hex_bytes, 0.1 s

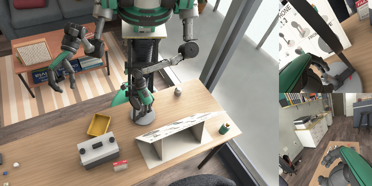R -248 614 472, 34 66 -67, -89 -1 -45, 27, tips 15 26 125, 24 67 126, 7 68 126, -10 40 66, -21 39 59. L 68 1023 647, -2 100 -1, -59 -1 81, 33, tips 15 -23 125, 24 -70 125, 6 -71 126, -10 -40 66, -21 -40 59. Base. Camera 1109, 4 80 60, 100 -4 0

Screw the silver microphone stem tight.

800800800800800800B658008008008008008008008008008008008008008008007FF80880E7FA811584A73800800800800800800800800800800800800800800800800800800
